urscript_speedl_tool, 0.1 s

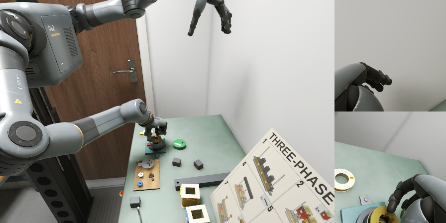R -76 496 647, -1 100 1, 68 0 74, 10, tips 16 27 108, 25 63 109, 6 45 63, -13 42 57. L 130 65 632, 0 100 -1, -100 0 -8, 96, tips 17 13 122, 29 -106 123, 6 -107 125, -18 -107 121. Camera 550, -3 49 87, 100 6 0

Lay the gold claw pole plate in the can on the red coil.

speedl(in_tool([-0.004, 0.000, 0.028, 0.00, 0.00, 0.00]), a=5) # right
rq_move(255) # right
set_thumb([0.000, 0.000, 0.000]) # right
set_index([0.000, 0.000, 0.000]) # right
set_middle([0.000, 0.000, 0.000]) # right
set_ring([0.000, 0.000, 0.000]) # right
speedl(in_tool([0.000, 0.000, 0.000, 0.00, 0.00, 0.00]), a=5) # left
rq_move(0) # left
set_thumb([0.000, 0.000, 0.000]) # left
set_index([0.000, 0.000, 0.000]) # left
set_middle([0.000, 0.000, 0.000]) # left
set_ring([0.000, 0.000, 0.000]) # left
